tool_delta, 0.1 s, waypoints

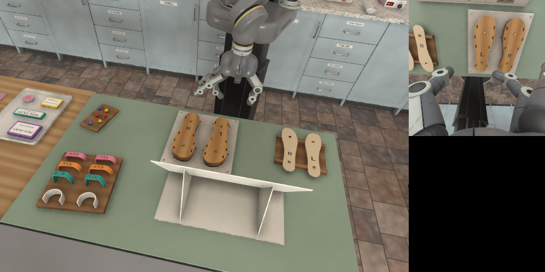R 132 598 715, -1 100 -1, -98 0 19, 79, tips 0 -61 176, 30 124 157, 0 42 172, -30 124 158. Base. Camera 847, 4 75 66, 100 -6 0

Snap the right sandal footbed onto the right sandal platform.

R501487477500498500491t500507500i500500500m500498495r500501500 B500500500
